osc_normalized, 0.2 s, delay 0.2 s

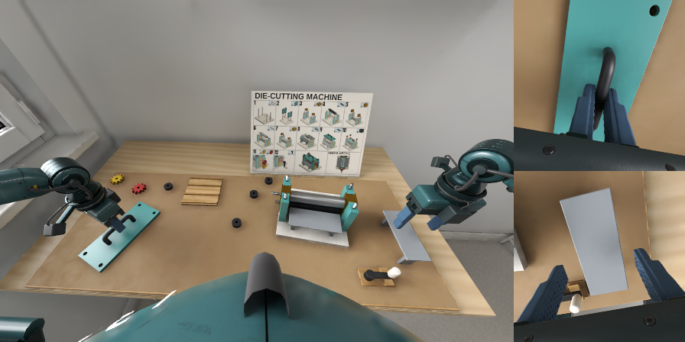R 366 -381 115, 0 1 -100, -1 -100 -1, 73. L 370 406 48, 0 1 -100, 42 91 1, 11. Base. Camera 111 3 540, 71 2 -71, 3 -100 0

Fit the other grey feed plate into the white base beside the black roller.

[0.002, 0.003, -0.127, 0.000, 0.000, 0.000, -0.34, 0.000, 0.000, 0.000, 0.000, 0.000, 0.000, 1.00, 0.000, 0.000, 0.000]
